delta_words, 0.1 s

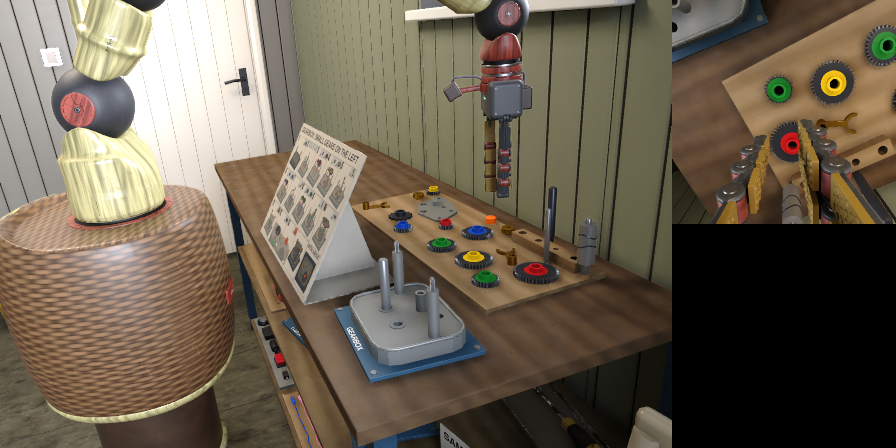R 262 293 887, 1 100 0, 7 0 100, 26. Base. Camera 494, -4 36 93, 100 10 0

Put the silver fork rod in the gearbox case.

R right 48 away 24 tipright 1 B500500500
